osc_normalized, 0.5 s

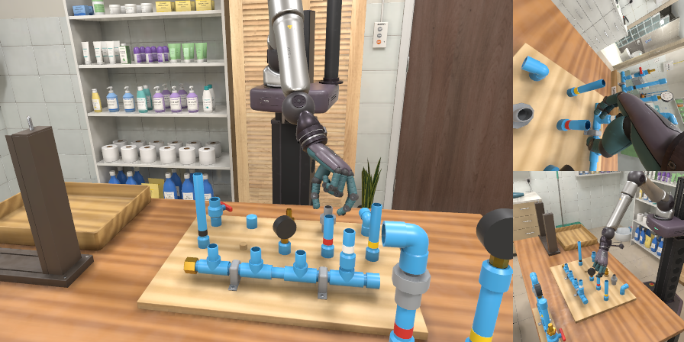R 622 281 884, 38 -8 -92, 20 98 -1, 43, tips 15 17 124, 24 76 125, 6 76 125, -10 40 66, -21 39 59. Base. Camera 1358 402 1243, -87 -35 -35, -36 93 -3

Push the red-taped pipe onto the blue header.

[-0.001, 0.010, -0.058, 0.000, 0.000, 0.000, 0.28, 0.000, 0.031, 0.000, -0.001, -0.036, -0.002, 0.000, -0.031, 0.000, 0.000, 0.000, 0.000, 0.000, 0.000, 0.000, 0.000, 0.000, 0.000]
